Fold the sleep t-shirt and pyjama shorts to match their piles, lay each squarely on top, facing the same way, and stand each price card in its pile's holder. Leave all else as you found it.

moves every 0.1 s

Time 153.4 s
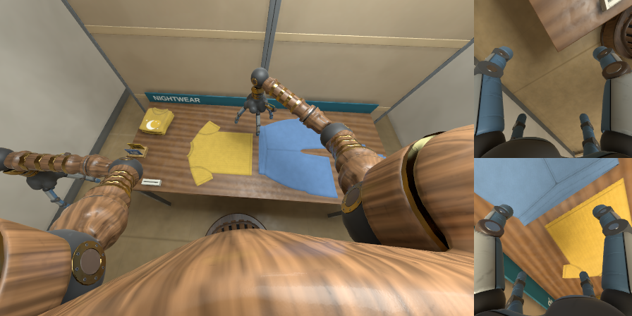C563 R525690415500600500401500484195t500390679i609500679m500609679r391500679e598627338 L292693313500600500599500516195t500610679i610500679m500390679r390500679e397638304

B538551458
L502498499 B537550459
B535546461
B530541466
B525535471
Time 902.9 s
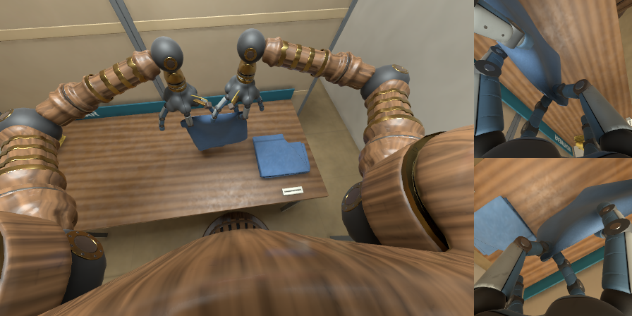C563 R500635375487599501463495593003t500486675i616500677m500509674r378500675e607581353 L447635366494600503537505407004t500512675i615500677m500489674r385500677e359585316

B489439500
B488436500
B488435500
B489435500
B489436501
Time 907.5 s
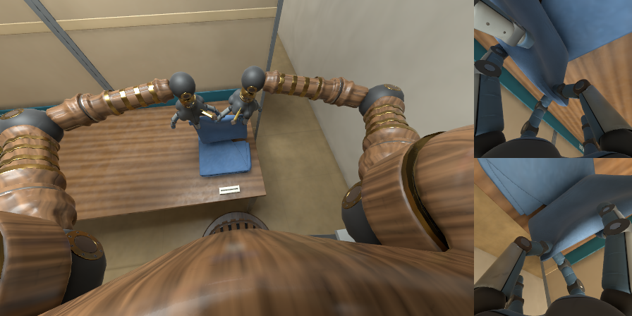C563 R501657390484594529467467589003t500487675i616500677m500510674r378500675e615593347 L448656383490595531533532411004t500512675i615500677m500488675r385500677e361587315

R502515484502500500500 L502514484503500500500
R502513485502500500500 L501513485
R502511487 L501512487501500500500
R502510488 L502511488
R501508489501500500500 L502508489501500501500
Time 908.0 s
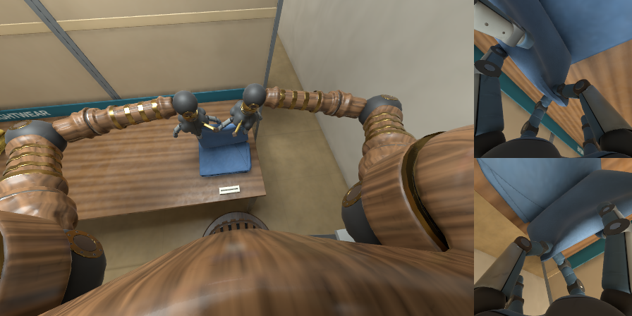C563 R502664383483593531467465588003t500487675i616500677m500510674r378500675e617599343 L449664376490594534533535412004t500512675i615500677m500488675r385500677e360593312

R501507490e501503498 L501507490e500503499
R501506491 L501506491501500500500m500531476e500502499
R501505492501500500500 L501505492
R501504493 L500504492
R501504494 L500504493
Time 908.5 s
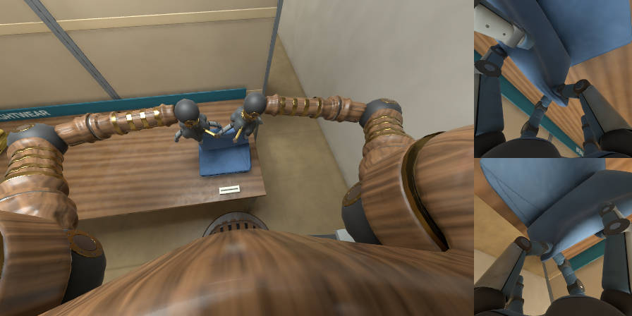C563 R503668379483593533467463587003t500487675i616500677m500510674r378500675e618601341 L449668372490593535532536413004t500512675i615500677m500488675r385500677e359595311

hold
L500500498
hold
hold
hold
L500499499501500500500
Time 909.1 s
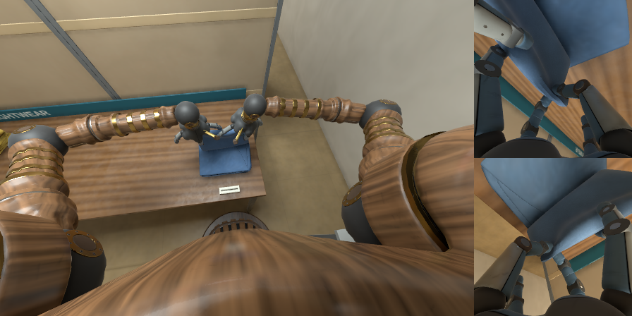C563 R503669378483593533467463587003t500487675i616500677m500510674r378500675e618602341 L449669371490593535532536413004t500512675i615500677m500488675r385500677e359595310

hold
hold
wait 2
R500501496 L500501497
R501504493501500500500 L501503494
R501505492 L501505492
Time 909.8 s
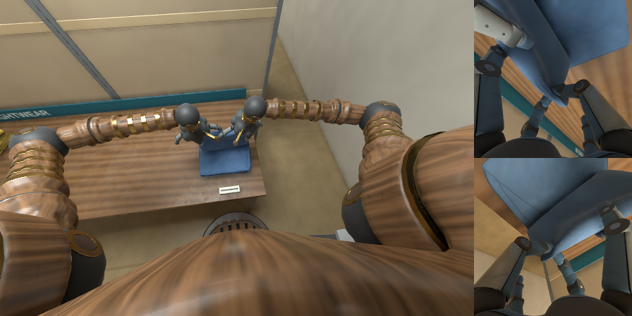C563 R503670377483593533467463587003t500487675i616500677m500510674r378500675e618603340 L450670370490593535532537413004t500512675i615500677m500488675r385500677e359596310

R501505492 L501505491501500500500
R501507490501500500500 L501507490
R502509488 L501509488501500501500
R502511486 L502511486e501506498
R502512485501500500500 L502512485501500500500e501506497
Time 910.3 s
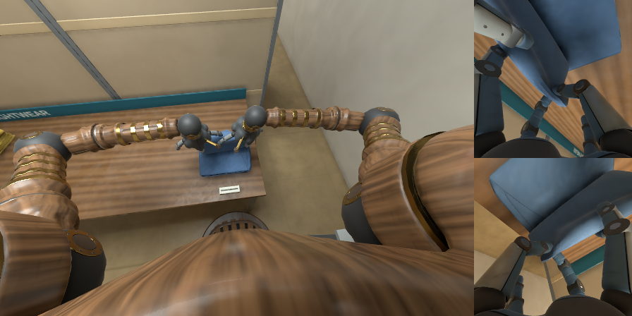C563 R504675371483592534468462587003t500487675i616500677m500510674r378500675e619607337 L450675364489592537532538413004t500512675i615500677m500488675r385500677e359600308

R502514482 L502513482501500500500e500509495
R502515481501500500500 L502515480502500500500e500510494
R503516480502500501500 L503516480
R503517479502500501500e504510490 L503517479502500500500
R503518478502500500500 L503517479
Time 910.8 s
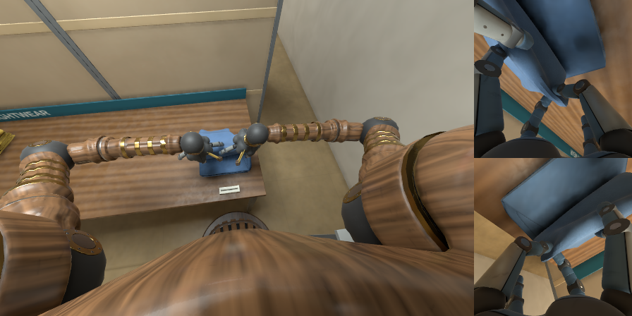C563 R505684361482591537468459585003t500487675i616500677m499510674r378500675e621612332 L452684354489591540532541415004t500512675i615500677m500488675r385500677e359605304

R503517478502500500500 L503517479502500501500
R503516479502500500500 L503517479502500501500
R503516480502500500500 L502516480502500500500
R502515482502500500500 L502514482502500500500e501508494
R502513484502500500500 L502513483502500500500e502507496
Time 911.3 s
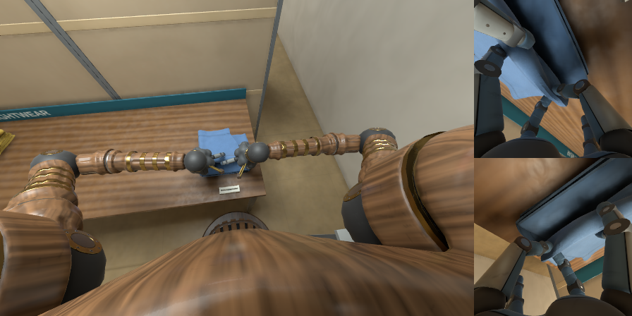C563 R507693351482589541468455584003t500487675i616500677m499510674r378500675e622619326 L453693344489589543532545416004t500512675i615500677m500488675r385500677e360612300

R502511486502500500500 L502511485502500501500e502507497
R501510487503500501500 L501510487503500501500e502508497
R501508489 L501508489e502506497
R502506490502500500500 L501506491502500500500e501505497
R501504492502500500500 L501505492e502504498
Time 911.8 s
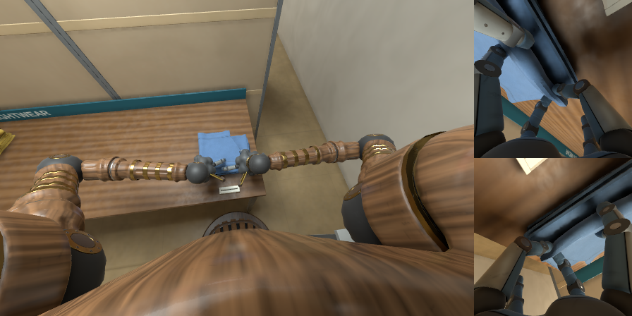C563 R507698345481587545468452581003t500487675i616500677m499510674r378500675e623623322 L454698338488587547532548418004t500512675i615500677m500488675r385500677e361616298

R501504493 L501504493501500500500e502504499
R501502496 L500502495
R500501498
hold
hold
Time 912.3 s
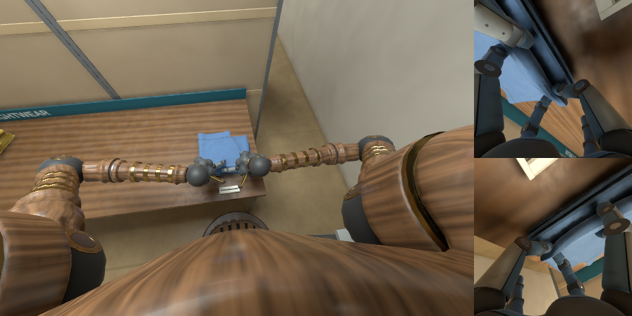C563 R507699344481587545468451581003t500487675i616500677m499510674r378500675e623624322 L454699337488587548532549419004t500512675i615500677m500488675r385500677e361617298

R500499498501500500500 L500500498
R500499496 L501500497
R501500494 L501500495
R501501494 L501501494
R501500495 L501501494
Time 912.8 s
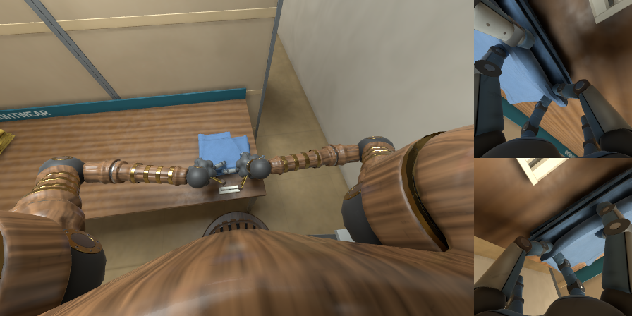C563 R508700343481587546468451581003t500487675i616500677m499510674r378500675e623624321 L454699335488587548532549419004t500512675i615500677m500488675r385500677e361618297

R501500496 L500500495
L500500497
hold
hold
hold
R500499498498500499500 L500499498499500500500
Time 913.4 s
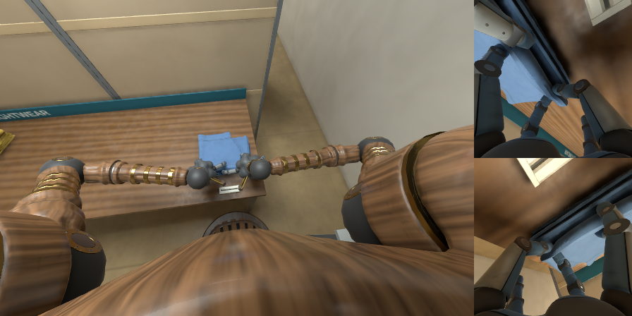C563 R508700342482587545468451581003t500487675i616500677m499510674r378500675e623624321 L454699335488587547532549419004t500512675i615500677m500488675r385500677e361618297

R500498497497500499500 L501499497498500499500
R501498497497500499500 L501499497497500499500t500480486m500530477
R501498496497500499500t500518488m501474481r501500500 L501499497497500499500i501500500r499500500
R501499496497500499500t500513492m501480487 L501498496497499499500t500486491i508500497m500522485r491500496
R502499496497500499500t500511493m501483489 L501498496497499499500t500499499i520500489m500504497r480500489
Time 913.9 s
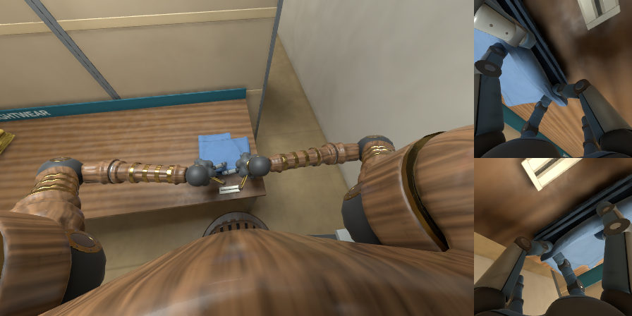C563 R508699341483590540467457584004t500486675i616500677m499510674r379500675e623624322 L455699333490590542533543416004t500512676i620500675m500488675r380500675e360618296

R502499496497500498500t500507496i507500497m501489493r493500496e498496506 L501499496496500499500t500509503i523500486m500492503r477500486
R501499497497500498500t500499500i520500489m501502500r484500490 L501499497496500499500t500510503i519500487m500490504r480500487
R501499497496500499500t500490503i522500486m501514504r479500486 L500499497497500498500t500513503i513500490m500485504r486500489
R501499496496500499500t500492503i523500484m501513505r481500486 L501499497497500498500t500506502i508500493m500490503
R501499497497500499500t500487503m500518505 L501499496497500499500t500506500i505500496m500492501
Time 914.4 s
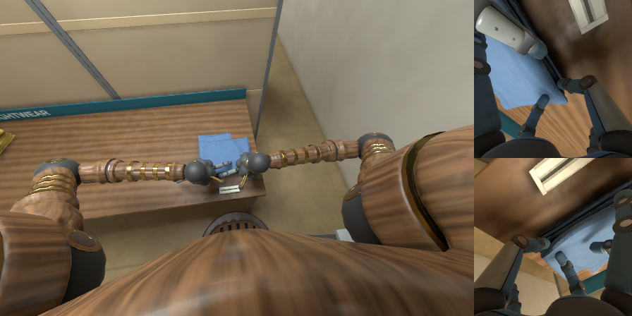C563 R509699339486593534466463587024t500477679i641500662m500521678r357500660e622622324 L456699332492593536534537414032t500526680i644500659m500474679r355500658e359617295

R501499497497500499500t500496501m500507502 L501500497497500499500t500501499m500498500
R501499497497500498500t500493500m500508500 L501499497497500499500t500505499m500495499e498496502
R501499497497500498500t500499500m500501500 L501499497497500499500t500502500m500498500
R501499497497500499500t500494500m500506500 L501499497497500498500t500506500m500494500
R501499497497500499500t500498500m500502500 L501499497496500498500t500503500m500497500
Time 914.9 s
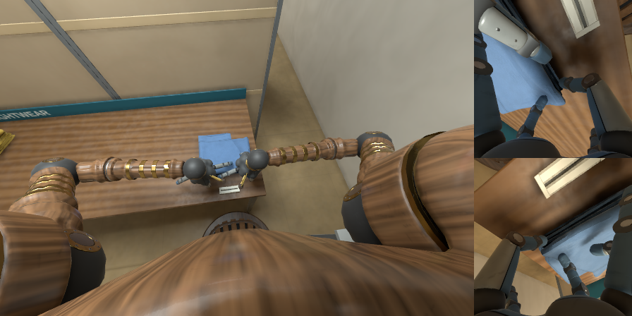C563 R510699337488595528465469589041t500469679i646500658m500530679r354500658e622622325 L456699330495595531535530411043t500532679i646500657m500469679r354500657e359616295

R501498498497500499500t500495500m500506500 L501498497496500499500t500504500m500495500
R500498498497500499500 L500498498497500499500
R500499499498500499500
R500499499 L500499499t500501500
R500497496 L500497496
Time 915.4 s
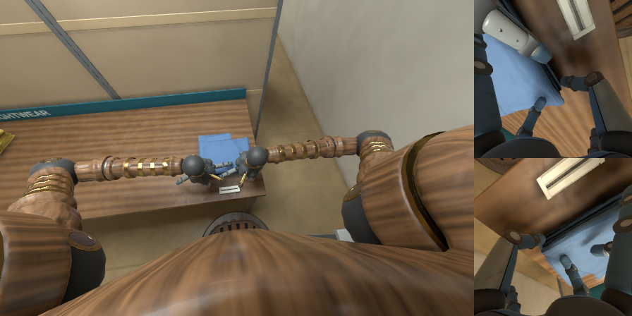C563 R510698337489596525465473590049t500465679i646500658m500535679r354500658e621622326 L456698329496596527535527410050t500534679i646500657m500465679r354500657e358616295

R501494493 L501494493
R502491491 L501491492
R502487491 L502487491
R501481491 L501481491
R501476492 L501476492e499492506
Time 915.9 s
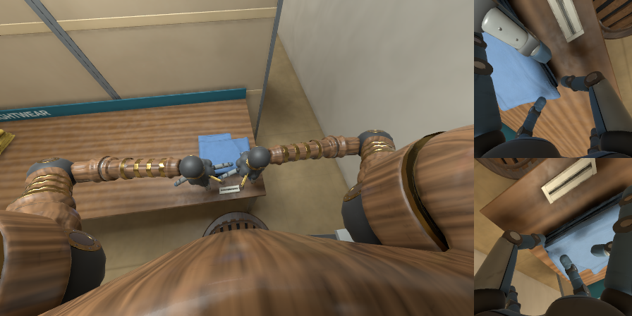C563 R511691333489596525465473590050t500465679i646500658m500535679r354500658e622621326 L457691325496596527535527410050t500535679i646500657m500465679r354500657e357615295

R500473494e498492508 L501473494e499490508
R500474496 L501474496
R500484497 L500484497
hold
hold
hold
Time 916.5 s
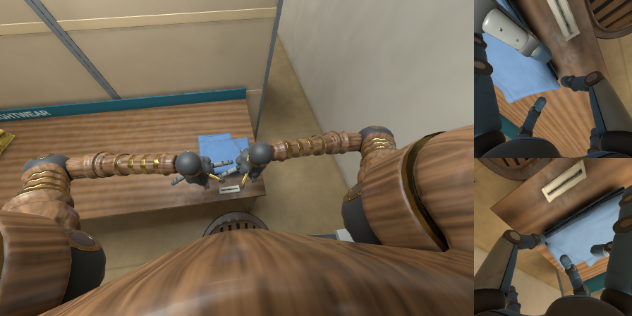C563 R511683331489596525465473590050t500465679i646500658m500535679r354500658e621619328 L457682324496596527535527410050t500535679i646500657m500465679r354500657e357612297

R501497499 L501498499
R501492499e500492500 L501492499e500491501
R500484499e500484500 L500484499e500482501
R500478499e499479501 L500478499e500478500
R500474498e499478502 L500474499e500478501
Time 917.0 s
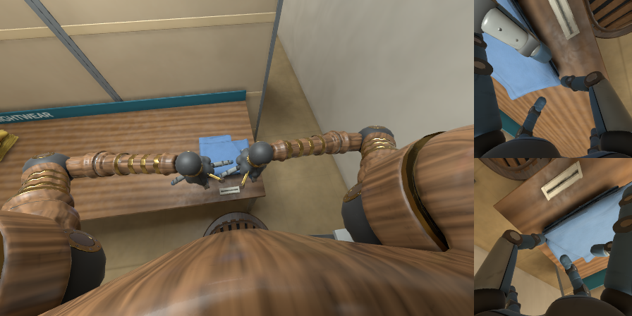C563 R511682331489596525465473590050t500465679i646500658m500535679r354500658e621618328 L457682324496596527535527410050t500535679i646500657m500465679r354500657e357612297

R500476499e500479501 L500476499e500479501
R500480500e500480500 L500480499e500480500
R500481500e500480500 L500481499e500480500
R500480499e500480500 L500480499e500480500
R500480498e500480500 L500480499e500480500
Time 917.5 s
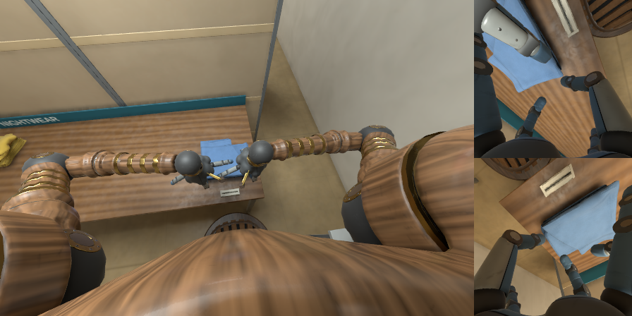C563 R511681331489596525465473590050t500465679i646500658m500535679r354500658e621618328 L457681324496596527535527410050t500535679i646500657m500465679r354500657e357611297

R500480498e500480500 L500480499e500480500
R500484499e500481500 L500484499e500481499
R500491499e500486499 L500491499e500486499
Le500494499
hold
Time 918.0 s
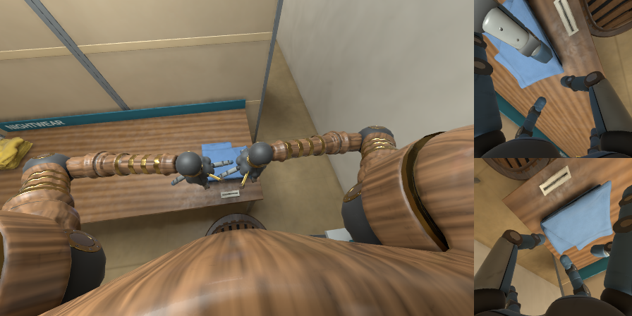C563 R511683331489596525465473590050t500465679i646500658m500535679r354500658e621619328 L457683324496596527535527410050t500535679i646500657m500465679r354500657e357612297

hold
hold
R501499499 L499499498m500501500
R504499502 L495499497t500498500i499500501m500504499r501500501
R507499505 L490499496t500494498i497500503m500509497r502500503
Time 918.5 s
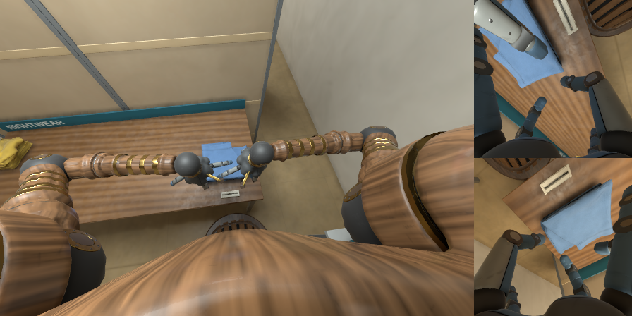C563 R512683332489596525465473590050t500465679i646500658m500535679r354500658e622618327 L456682323496596527535527410047t500534679i646500658m500467678r355500658e356611296

R510499507 L486499495t500498499i499500500m500503499r500500501
R512499508 L483500495t500494497i498500502m500509496r504500504
R516499511 L480500496t500500501i502500498m500500501r500500499
R519500514 L476499497t500494498i497500503m500508497r502500502
R523500516499500500500 L474499500499501500500t500501502i501500499m500497503r496500496e478478480
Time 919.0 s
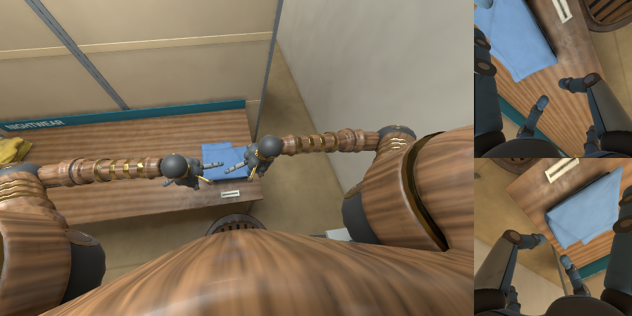C563 R521683339489596524465473590050t500465679i646500658m500535679r354500658e631612323 L445683322496596527535527410033t500528677i643500660m500475676r359500662e347606287

R526499518 L473499503498502499500t500497499i500500499m500506498r497500497e478474479
R529499521497499501500 L473501508497504496500t500503502i503500497m500496503r496500496e476470474
R531500522495498502500 L473502513495506493500t500498502m500500502r496500496e476466471
R532500522495498502500 L472503517494507491500e480464474
R531500522495498502500 L471505521494507491500t500496501m500503501
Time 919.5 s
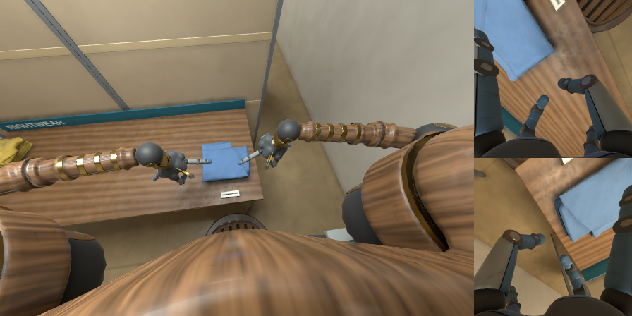C563 R537683351486598517463479590050t500465679i646500658m500535679r354500658e645598314 L430684329508598519528516405033t500527679i642500661m500474679r359500662e334589273

R530501521495498502500 L473506523494506491500t500495498m500507497r496500496
R528502519495499502500 L475506525495506492500t500488494i500500499m500517492r499500499
R525501516496499502500e509483493 L478506524496505493500t500497499i504500496m500503499r495500495
R522501514497499501500 L481505522496504494500t500494497i502500498m500508496r497500497
R518501511498499501500 L485505518497504496500t500505503i507500494m500493504r493500494
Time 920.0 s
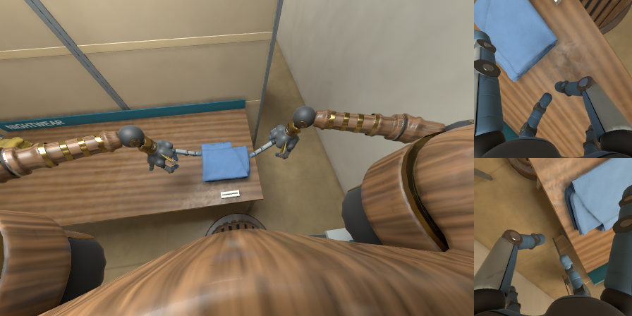C563 R551684360483598509461485591050t500465679i646500658m500535679r354500658e652588308 L418688342523597508520503402014t500518676i640500663m500485675r361500663e331578270

R514501508498499501500 L488505515498503497500t500500501i505500495m500500501r494500495
R512500506 L490504513498502497500t500494497i502500498m500510495r498500498
R509500505499500500500 L492503510499502498500t500501500i503500497m500498501r497500497e502499507
R505500502499500500500 L496501505500501499500t500494497i498500502m500508496r501500500
R502499500 Lt500505504i503500498m500491506r497500497
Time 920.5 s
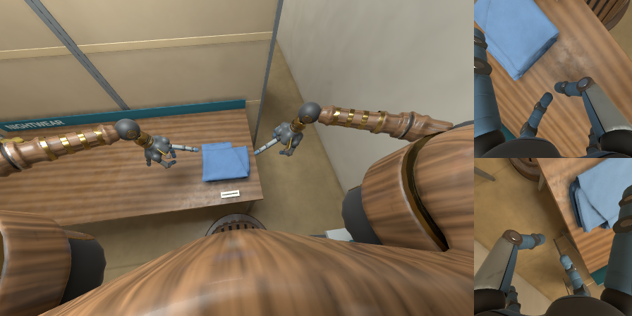C563 R556685363482598506460487591050t500465679i646500658m500535679r354500658e654586306 L414690347527596504516500401009t500516675i644500659m500487674r357500660e332578273

L500499499500500500500t500499500i499500501m500501500r500500501
Lt500494497i496500503m500510495r505500504
Lt500503502i502500498m500495502r499500499
Lt500505503
Li509500492r497500497 B500502500
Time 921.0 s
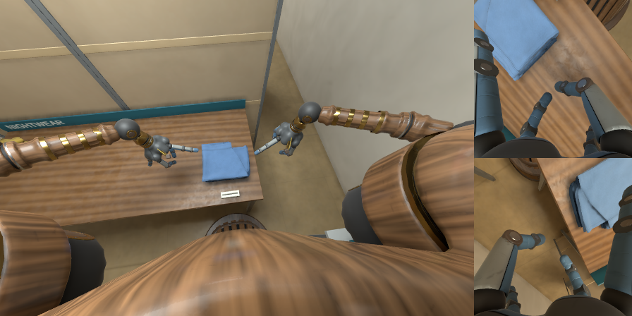C563 R556684363482598506460487591050t500465679i646500658m500535679r354500658e654585307 L414689347527596504516500401018t500520678i643500661m500482678r359500662e332578273

Li505500496r497500497 B500505500
Li503500497r497500497 B500509500
Li501500499r493500494 B500512500
Lr492500493 B500515500
B499518501
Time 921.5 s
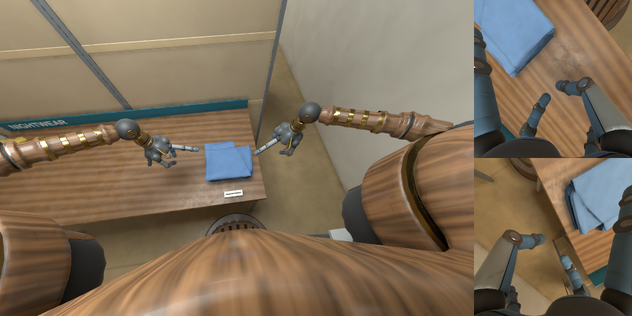C563 R555684363482598506460487591050t500465679i646500658m500535679r354500658e655586307 L414689347527596504516500401022t500521679i646500657m500480679r358500661e333578273

B499522501
Lr496500496 B500525500
B500528500
B499531500
Lr496500496 B499535501
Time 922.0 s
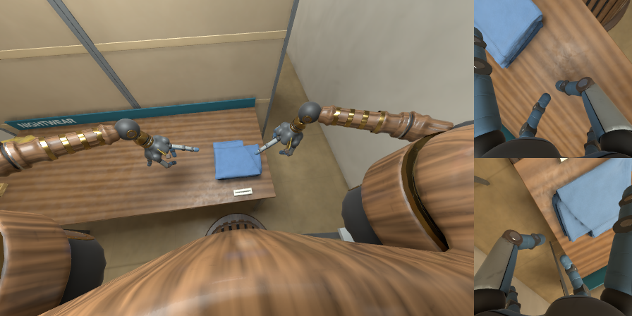C563 R555685363482598506460487591050t500465679i646500658m500535679r354500658e655585307 L414689347527596504516500401022t500521679i646500657m500480679r357500660e334578273

B499538501
B499540501
L499500499 B499542500
B500545500
B500548501
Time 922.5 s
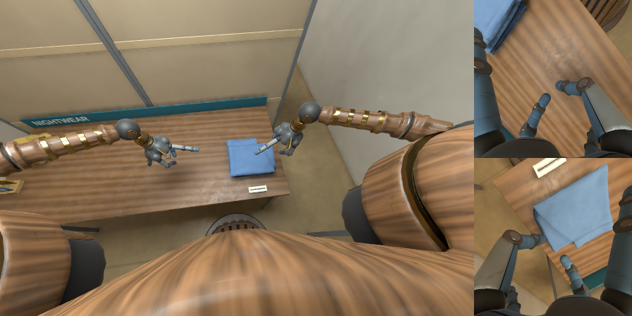C563 R555684363482598506460487591050t500465679i646500658m500535679r354500658e656586307 L414689347527596504516500401022t500521679i646500657m500480679r357500660e334578274

B499551501
B499553501
B499555500
B499557501
B498559501
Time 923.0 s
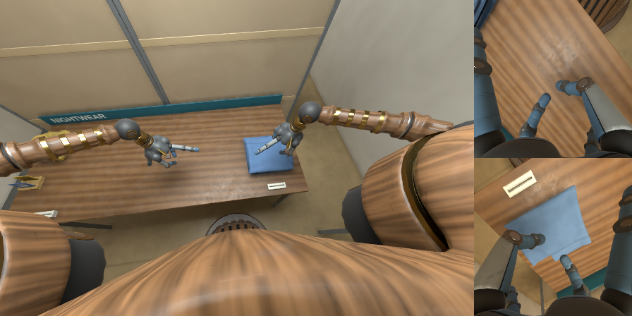C563 R555684363482598506460487591050t500465679i646500658m500535679r354500658e657585307 L414689347527596504516500401022t500521679i646500657m500480679r357500660e335578274

B499561501
B499563500
B499564501
B499565501
B499567501
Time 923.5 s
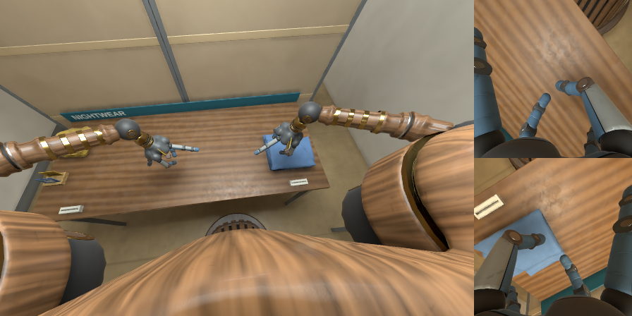C563 R556684363482598506460487591050t500465679i646500658m500535679r354500658e657586307 L414690347527596504516500401022t500521679i646500657m500480679r357500660e336578274

B498568501
B498568501
B499569501
B499570501
B499570501
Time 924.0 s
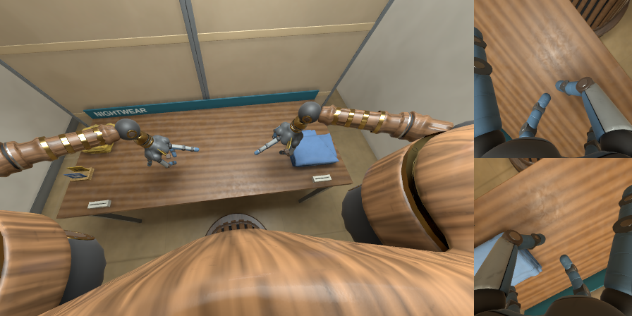C563 R556684363482598506460487591050t500465679i646500658m500535679r354500658e658585307 L414690347527596504516500401022t500521679i646500657m500480679r357500660e336578274

B499570501
B498571501
B498571501
L500499498 B499570501
B499569501
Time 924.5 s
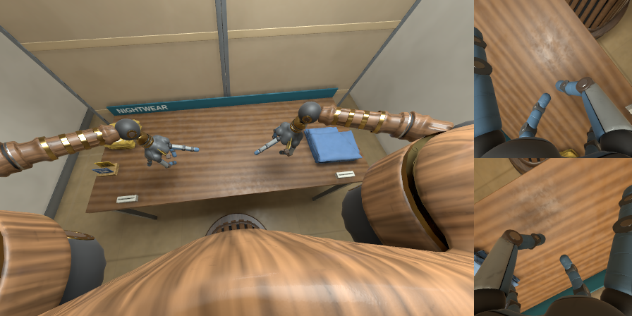C563 R556684363482598506460487591050t500465679i646500658m500535679r354500658e658586307 L414689347527596504516500401022t500521679i646500657m500480679r357500660e336578274

B499569501
B499568501
B499567501
B498566501
B498565501
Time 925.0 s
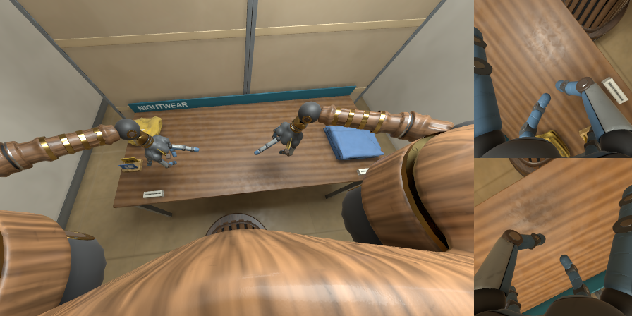C563 R556684363482598506460487591050t500465679i646500658m500535679r354500658e658586307 L414690347527596504516500401022t500521679i646500657m500480679r357500660e336578273

B499564501
B499562501
B499560500
B499558500
B499557501
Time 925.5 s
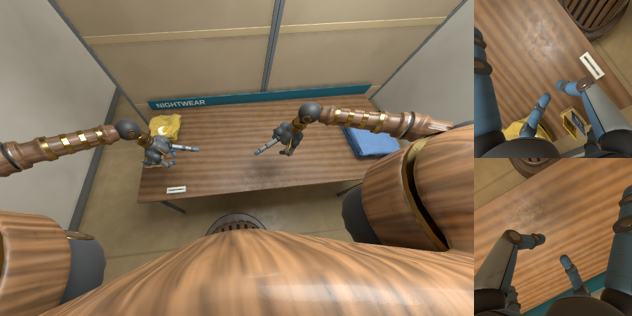C563 R556684363482598506460487591050t500465679i646500658m500535679r354500658e657586307 L414690347527596504516500401022t500521679i646500657m500480679r357500660e336578274

B499555501
B499552501
B499549501
B499547501
B499545500
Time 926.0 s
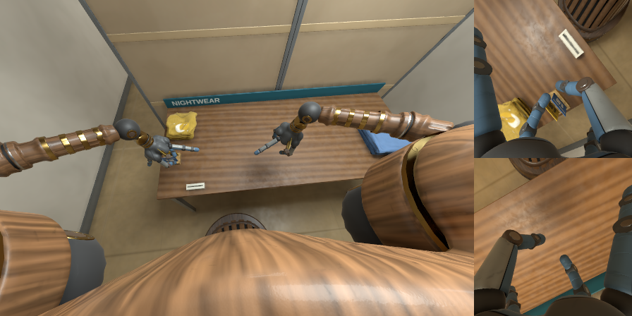C563 R556684363482598506460487591050t500465679i646500658m500535679r354500658e657585307 L414690347527596504516500401022t500521679i646500657m500480679r357500660e335578273

B499542500
B499539501
B500536501
B500533500
B499530500
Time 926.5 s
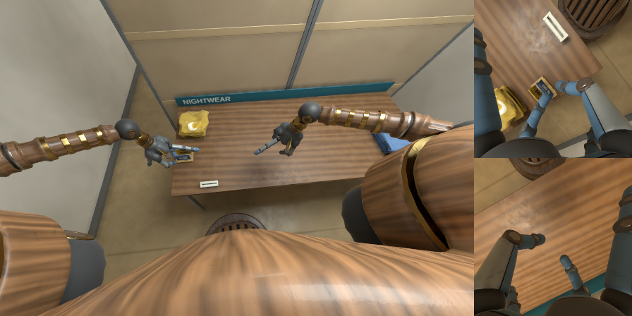C563 R556684363482598506460487591050t500465679i646500658m500535679r354500658e656585307 L414690347527596504516500401022t500521679i646500657m500480679r357500660e334578273

B499527500
B500524500
B500521501
B500517501
B500514500
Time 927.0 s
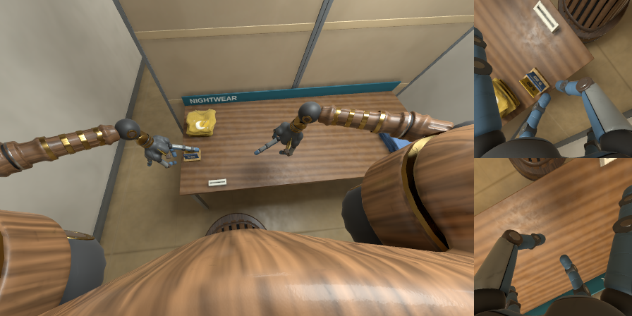C563 R556684363482598506460487591050t500465679i646500658m500535679r354500658e655586307 L414690347527596504516500401022t500521679i646500657m500480679r357500660e334578273

B500510500
B499507500
hold
hold
hold
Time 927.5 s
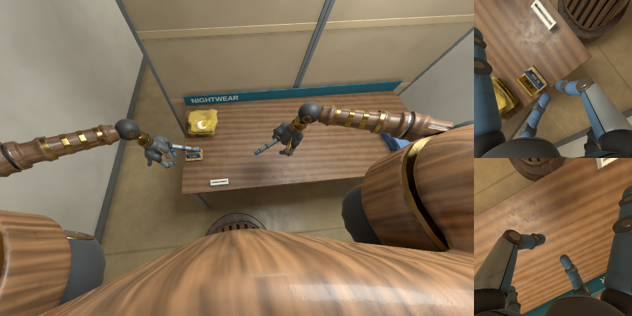C563 R556684363482598506460487591050t500465679i646500658m500535679r354500658e654586307 L414689347527596504516500401022t500521679i646500657m500480679r357500660e332578273

hold
hold
hold
hold
L502500503500500501500
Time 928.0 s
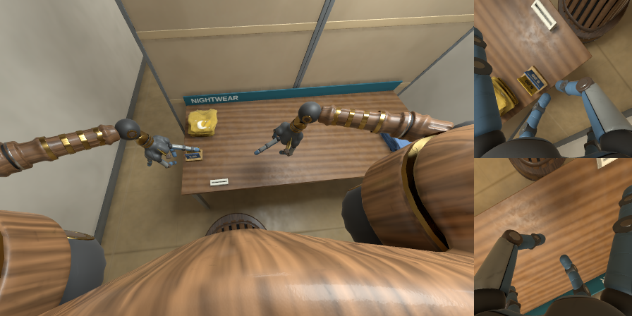C563 R556684363482598506460487591050t500465679i646500658m500535679r354500658e654586307 L414690347527596504516500401022t500521679i646500657m500480679r357500660e332578273

L504501508r497500497
L506502513500501502500t500499500r495500496
L507503516500501503500
L509505519500501504500r496500497
L510507521500502505500t500499500m500501500r499500499
